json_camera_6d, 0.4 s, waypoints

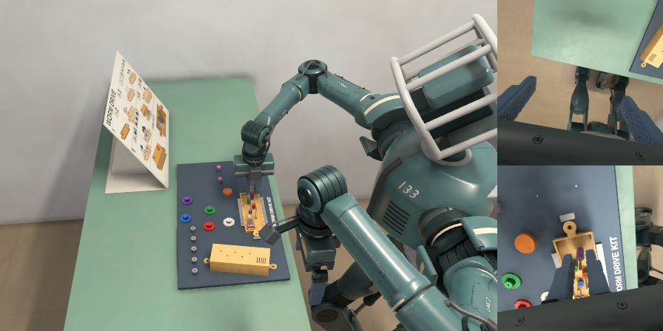R 12 71 1418, -3 75 66, 99 -6 11, 17. L 109 192 876, -2 75 66, -11 -66 74, 110. Base. Camera 1047, 2 -75 -66
{"right": {"position": [0.012, 0.071, 1.418], "rotation": [-0.120, -0.661, 0.741, 0.992, -0.059, 0.108], "gripper": 0.017}, "left": {"position": [0.109, 0.192, 0.876], "rotation": [-0.993, 0.059, -0.100, -0.114, -0.659, 0.744], "gripper": 0.110}, "base": [0.000, 0.000, 0.000]}

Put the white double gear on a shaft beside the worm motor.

{"right": {"position": [0.004, 0.040, 1.374], "rotation": [-0.120, -0.660, 0.742, 0.993, -0.064, 0.104], "gripper": 0.028}, "left": {"position": [0.109, 0.192, 0.876], "rotation": [-0.993, 0.059, -0.100, -0.114, -0.659, 0.744], "gripper": 0.110}, "base": [0.000, 0.000, 0.000]}
